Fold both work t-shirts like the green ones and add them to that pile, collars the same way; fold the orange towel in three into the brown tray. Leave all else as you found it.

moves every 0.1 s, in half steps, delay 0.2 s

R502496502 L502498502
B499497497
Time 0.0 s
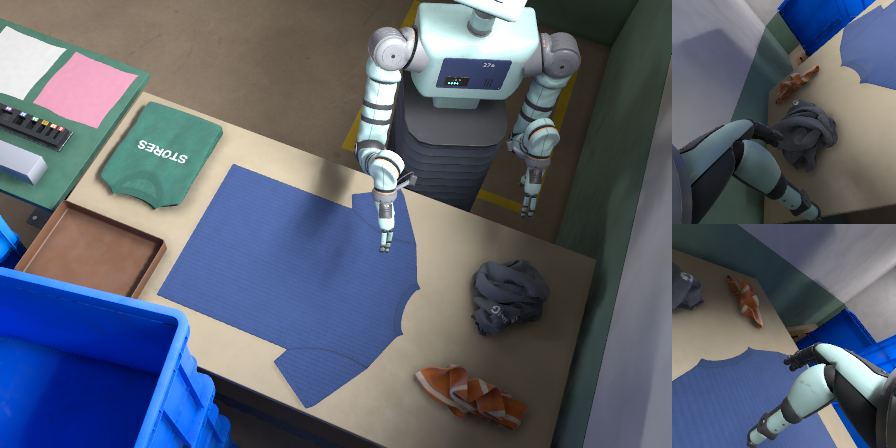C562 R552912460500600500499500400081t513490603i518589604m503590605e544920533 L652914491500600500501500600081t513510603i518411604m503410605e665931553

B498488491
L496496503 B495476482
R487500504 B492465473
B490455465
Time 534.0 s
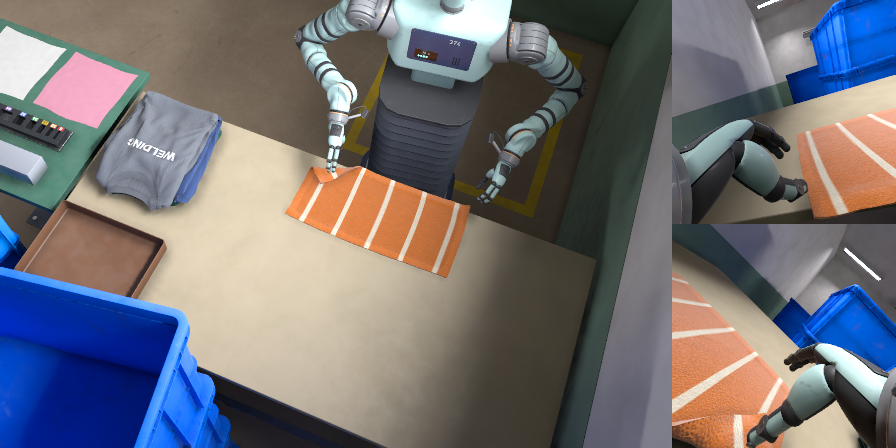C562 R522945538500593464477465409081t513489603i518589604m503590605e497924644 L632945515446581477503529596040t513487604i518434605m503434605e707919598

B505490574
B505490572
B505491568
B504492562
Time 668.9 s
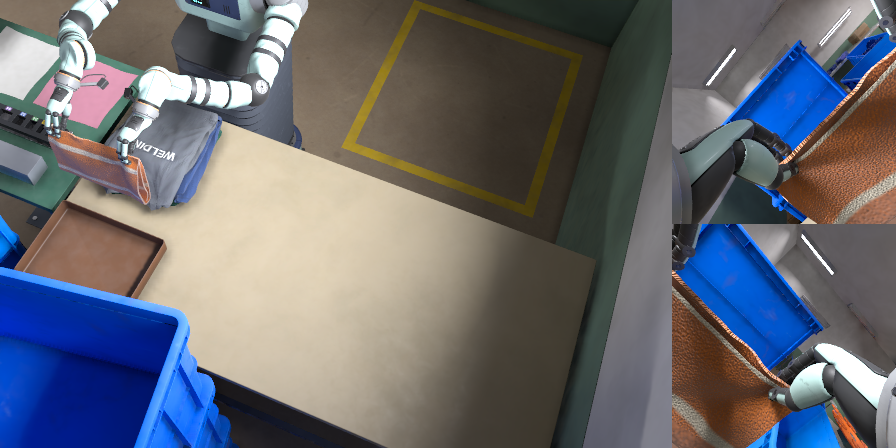C562 R339870507483588456468453418003t513532604i517547607m504547606e330877606 L385870488483588457533547582001t514467603i519452606m503453605e461877553

hold
hold
hold
hold
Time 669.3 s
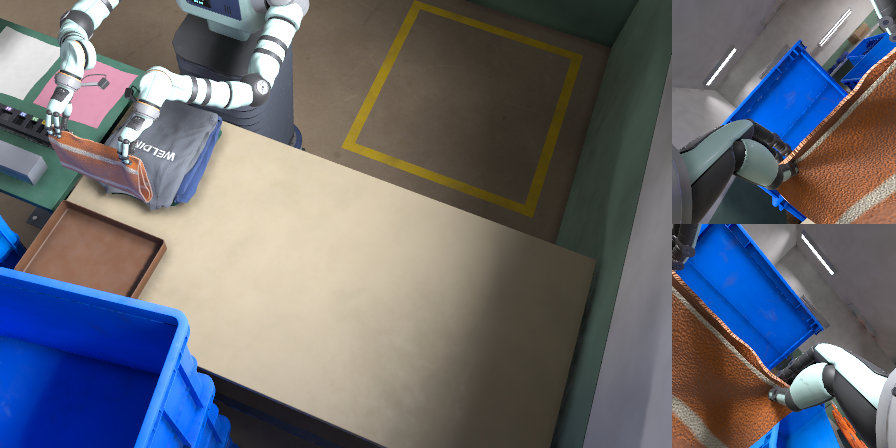C562 R338870507483588456467453418003t513532604i517547607m504547606e330877607 L385870488483588457533547582001t514467603i519452606m503453605e461877553

hold
hold
hold
hold
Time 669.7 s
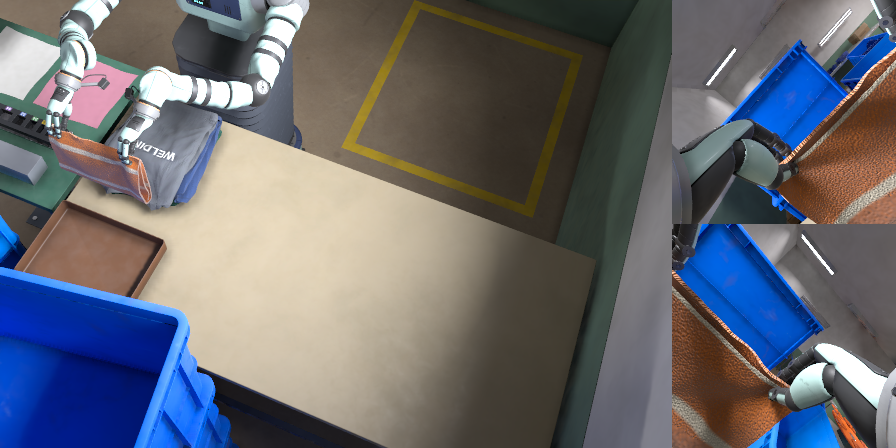C562 R339870507483588456468453418003t513532604i517547607m504547606e330877607 L385870488483588457533547582001t514467603i519452606m503453605e461877553

hold
Le511480493
Le526460485
Le528450485
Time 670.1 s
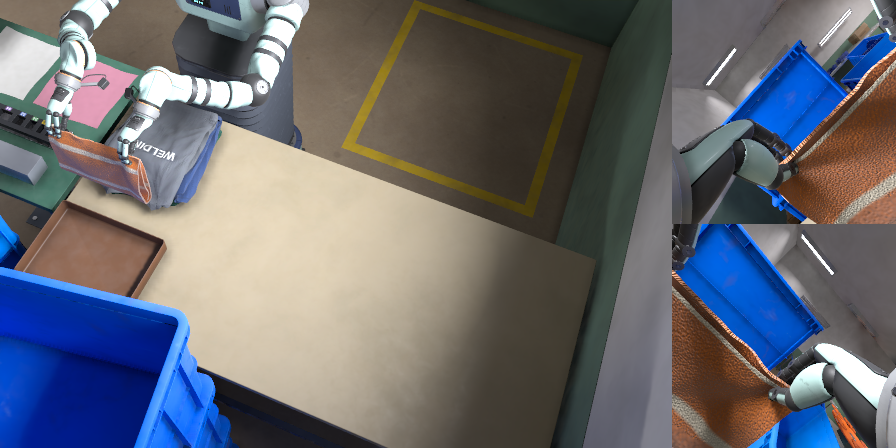C562 R339870507483588456467453418003t513532604i517547607m504547606e330877607 L385870488483588457533547582001t514467603i519452606m503453605e461877553

Le526448489
L501494504e519440490
Le513452494
L504496502
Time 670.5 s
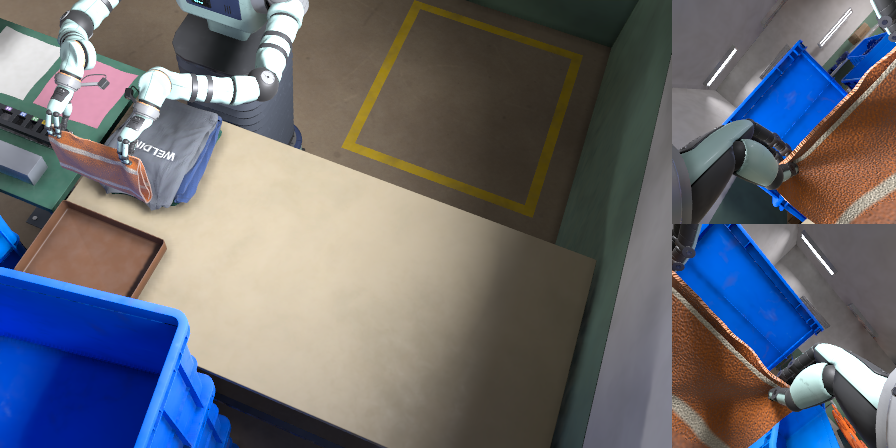C562 R339870507483588456468453418003t513532604i517547607m504547606e330877607 L385870488483588456533547582001t514467603i519452606m503453605e467867550

hold
hold
hold
hold
hold
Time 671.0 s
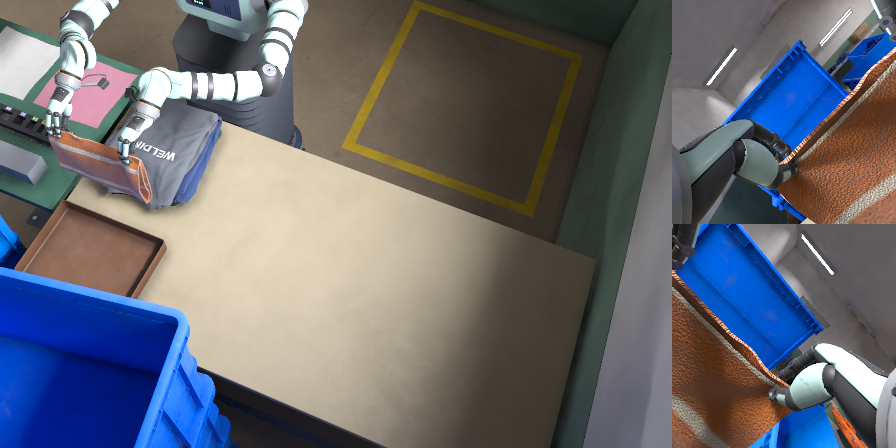C562 R339870507483588456468453418003t513532604i517547607m504547606e330878606 L385870488483588457533547582001t514467603i519452606m503453605e470861549

hold
Re498492502
Re485472504
Re474456511
R501494504e472448513
Re476444511
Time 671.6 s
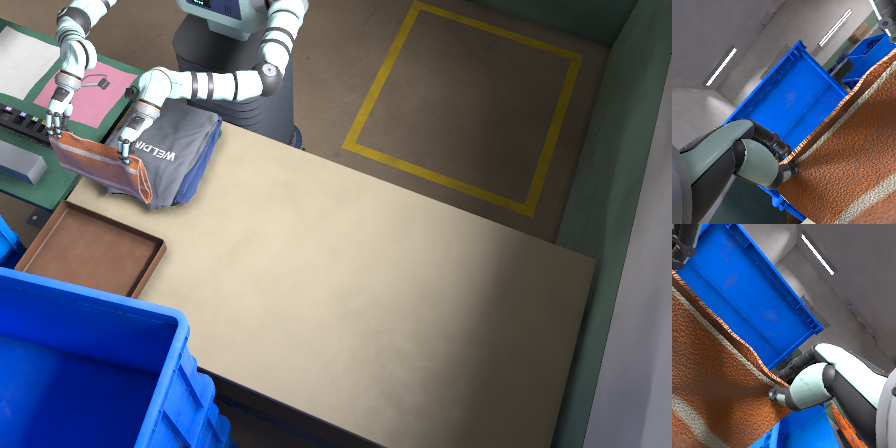C562 R339870507483588456467453418003t513532604i517547607m504547606e327872608 L385870488483588457533547582001t514467603i519452606m503453605e470861549

Re485454508
R500496502
L502496502
hold
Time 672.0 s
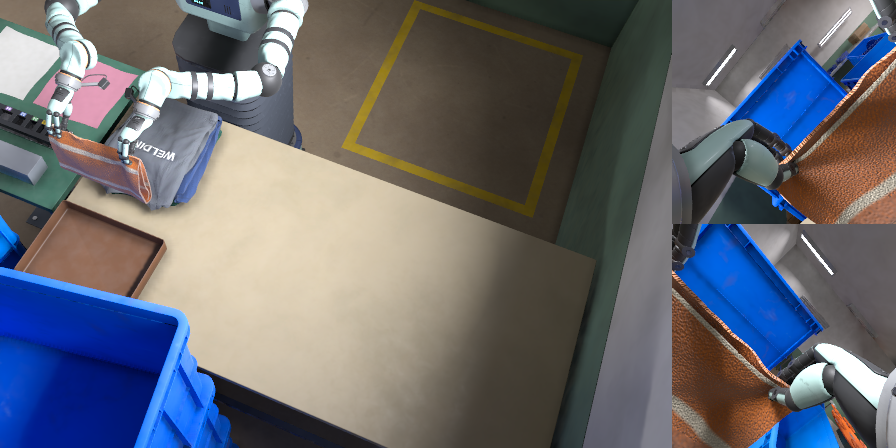C562 R339870507482588456467453418003t513532604i517547607m504547606e323864610 L385870488483588457533547582001t514467603i519452606m503453605e470861549

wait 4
R503494504
Re500498498 L502494502e496502500
Re500502496 Le496506498
Re501508494 Le495510495
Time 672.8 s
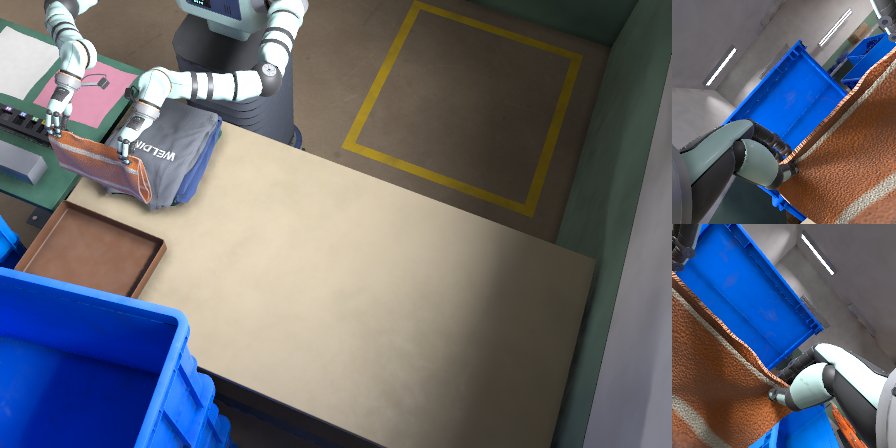C562 R339869507483588456467453418003t513532604i517547607m504547606e323863610 L385870488483588457533547582001t514467603i519452606m503453605e469861549

R502494502e501510492 L501494504e495510495
Re501514492 Le495512495
Re499516490 Le495516493
Re499518490 L504492502e493518493
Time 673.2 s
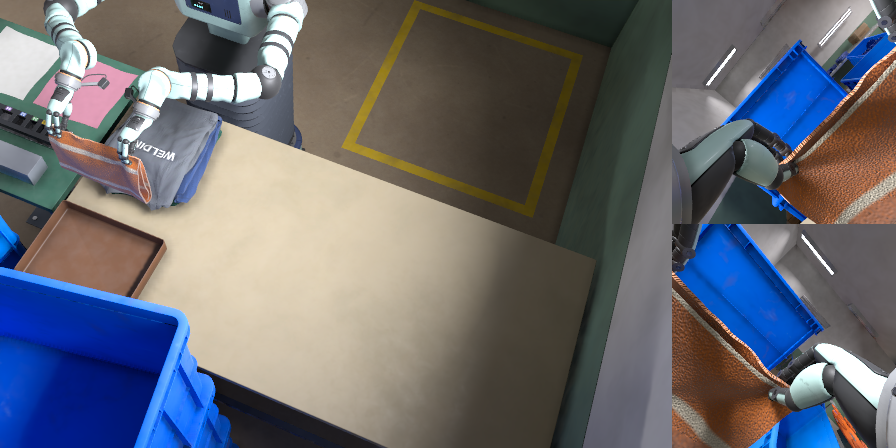C562 R339870507483588456467453418003t513532604i517547607m504547606e322865609 L385870488483588457533547582001t514467603i519452606m503453605e469863548

Re499520488 Le493520491
R502490502e500518486 Le491518491
R501494504e500524486 L501496504e489524491
Re500522486 Le489520491
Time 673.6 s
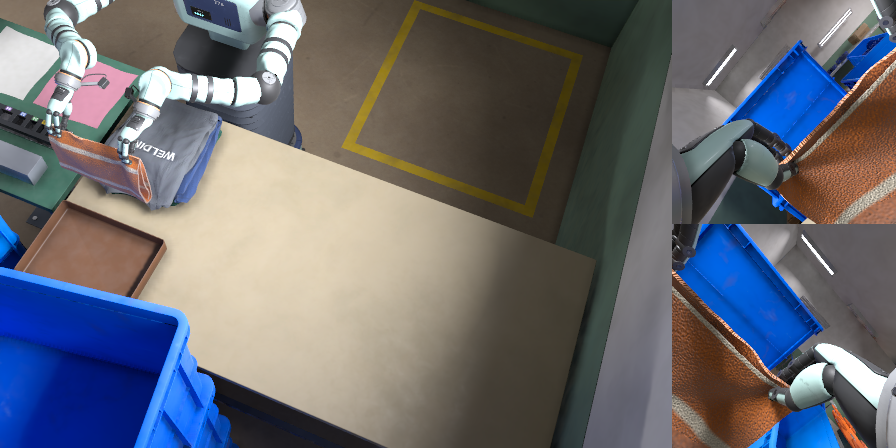C562 R339870507483588456467453418003t513532604i517547607m504547606e322870607 L385870488483589457533546582001t514467603i519452606m503453605e468868546

Re500522484 Le489522491
Re500522484 Le489524489
Re500522482 Le489522489
Re502526480 Le487526488
